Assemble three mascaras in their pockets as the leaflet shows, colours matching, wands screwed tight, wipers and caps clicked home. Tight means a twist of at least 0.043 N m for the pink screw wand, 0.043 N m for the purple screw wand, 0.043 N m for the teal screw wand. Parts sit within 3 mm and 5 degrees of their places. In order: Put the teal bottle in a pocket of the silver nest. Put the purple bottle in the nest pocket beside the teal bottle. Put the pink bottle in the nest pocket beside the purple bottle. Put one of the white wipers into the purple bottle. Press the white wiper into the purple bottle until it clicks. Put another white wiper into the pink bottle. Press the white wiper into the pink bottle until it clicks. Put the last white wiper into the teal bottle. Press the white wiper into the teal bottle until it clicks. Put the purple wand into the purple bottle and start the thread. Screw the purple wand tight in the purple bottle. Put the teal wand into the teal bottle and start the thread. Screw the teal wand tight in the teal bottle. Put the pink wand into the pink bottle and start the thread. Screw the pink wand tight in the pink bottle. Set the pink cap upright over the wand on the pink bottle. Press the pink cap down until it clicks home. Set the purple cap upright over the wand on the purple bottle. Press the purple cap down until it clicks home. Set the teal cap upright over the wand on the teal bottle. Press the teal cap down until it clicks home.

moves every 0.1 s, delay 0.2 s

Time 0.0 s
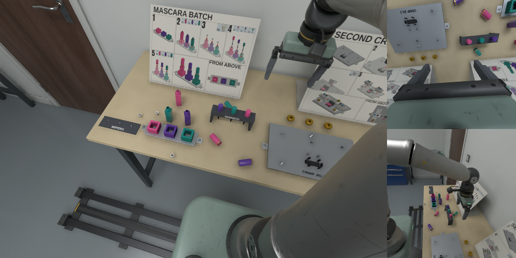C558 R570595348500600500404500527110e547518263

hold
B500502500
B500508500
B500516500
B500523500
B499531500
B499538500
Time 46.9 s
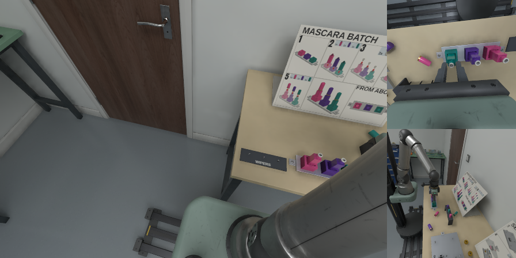C558 R631629296501600500403501526022e562520266

R500494499
hold
hold
hold
R500500500500500500478
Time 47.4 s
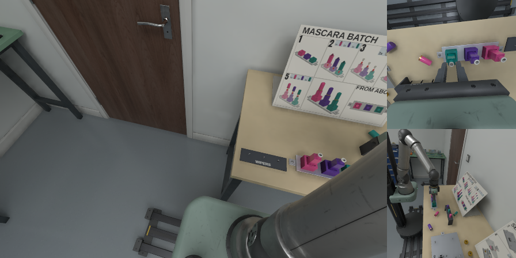C558 R630627296500600500403501526022e561519265

hold
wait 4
R500501500
R500503500
R500505500
R500506500
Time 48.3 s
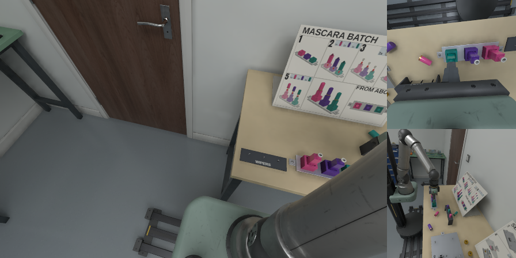C558 R631628296500600500403501526000e561519265

R499507500
R499509500
R499512500
R500513500
R500516500
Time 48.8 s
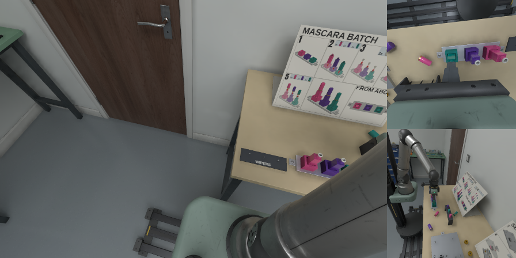C558 R631629296501600500403501526000e562520266

R501501501500500500500
R500501500
hold
R499501500
hold
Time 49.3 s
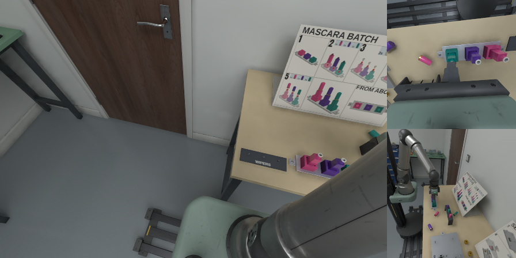C558 R631629296501600500403501526000e561520266

hold
R505493504499499501532
R514486510
R528485520500500500500
R539488527
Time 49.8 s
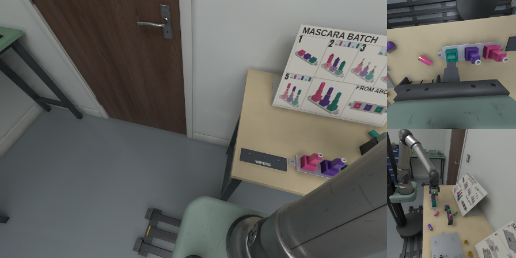C558 R632627297500600500403500526002e562520266

R544493531
R544497530
R539508527500500500500
R530519521
R517523511
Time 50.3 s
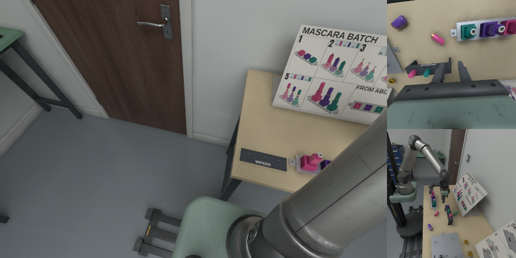C558 R654622312500600499403500526032e578531284

R505521503
R500513500
hold
hold
R500500500
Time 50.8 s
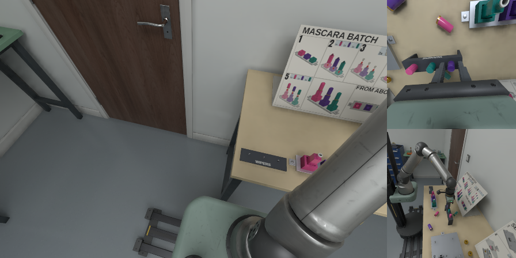C558 R660632317500600499403500526032e583536289

hold
hold
R500500500500500500480
hold
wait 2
R500498500500499500500
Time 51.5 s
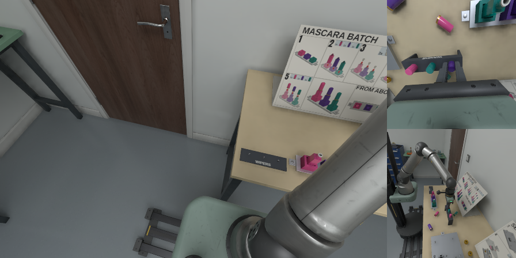C558 R660632317500600499403500526017e583536289

R500486500500491501494
R500471500500480501500
R499456499500467500500
R497447498501457500500
R485447494500453500500
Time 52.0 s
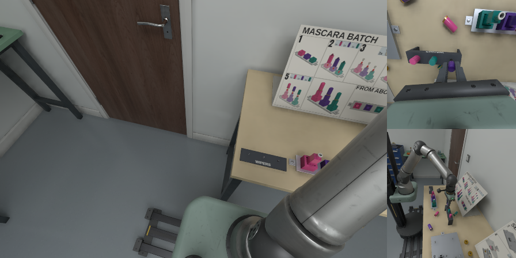C558 R660623317500600499400500504017e582534286

R471455489500452500500
R457471485500452500500
R449488481500452501500
R444500481500452501500
R444506480500453500500
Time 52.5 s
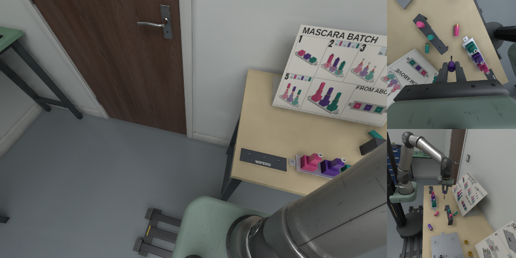C558 R645601311501600500435501424017e571523270

R446509481500453500500
R450512483500457501500
R467516488499471501500
R485518495500485500500
R497513499500494500500
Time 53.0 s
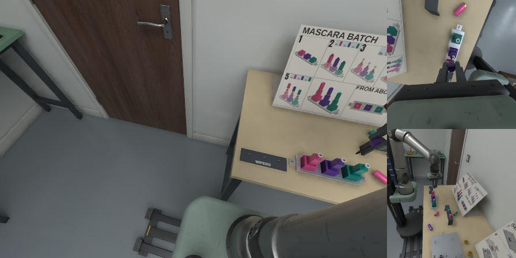C558 R617605301500600501513500401017e551516249

hold
R500501500
hold
hold
hold
R500509500
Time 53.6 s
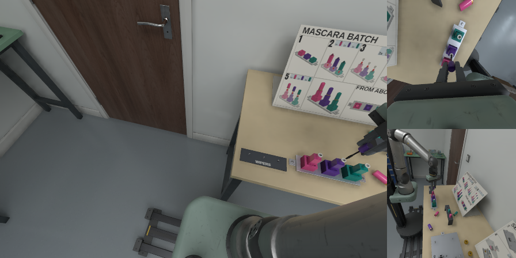C558 R615610300500600500522500402017e550516248

R500519500
R501527500499500500500
R500530500
R500528500
R500524500
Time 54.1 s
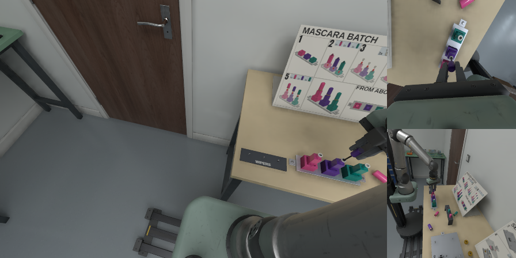C558 R615619300500600499522499402017e552516251

R500517500
R500511500500504500500
R500505500500525500500
R500502500500547500500
R500502500500557500500
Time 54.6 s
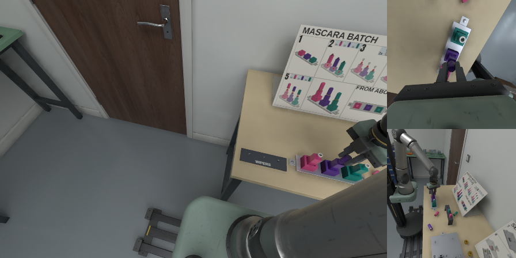C558 R615629300500600499514499401017e556517256

R500502500500559500500
R500502500500559500500
R500502500500560500500
R500502500500560500500
R499502500500559500500
